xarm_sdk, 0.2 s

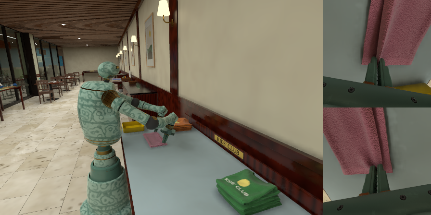R 461 -198 27, -37 3 -93, 92 -8 -37, 4. L 484 62 28, -37 4 -93, -93 8 37, 4. Base. Camera -90 -1534 659, 36 90 -23, 92 -38 -3
right.set_servo_cartesian([460.6, -197.8, 27.2, -158.1, 0.2, 85.1])
right.set_gripper_position(30)
left.set_servo_cartesian([483.9, 62.0, 28.2, 158.4, 0.4, -94.9])
left.set_gripper_position(32)
base.move(0.0, 0.0, 0.0)

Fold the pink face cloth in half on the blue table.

right.set_servo_cartesian([465.1, -199.0, 27.7, -158.4, -0.1, 85.1])
right.set_gripper_position(138)
left.set_servo_cartesian([488.5, 60.9, 27.7, 158.3, 0.5, -94.9])
left.set_gripper_position(140)
base.move(0.2, 0.0, 0.0)
